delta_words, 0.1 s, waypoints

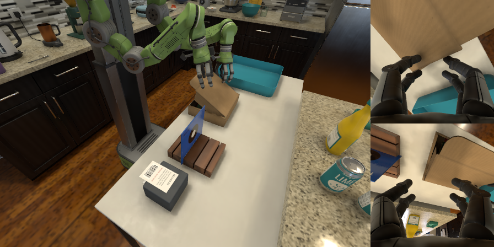R 107 394 699, 30 95 -8, 15 4 99, 79, tips 18 -48 147, 18 47 147, -18 47 147, -18 -47 147. L 228 499 892, 3 97 -25, -35 25 90, 43, tips 18 30 147, 18 -30 146, -18 -30 147, -18 30 146. Base. Camera 1443, 1 69 72, 100 -2 0

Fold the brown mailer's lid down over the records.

R right 10 up 5 away 24 tipnear 9 ccw 19 tipleft 1 open 11t500496500i500507500m500506500r500494500 L right 0 tipaway 0 close 2t500500500i500502499m500500500r500500500 B500501500
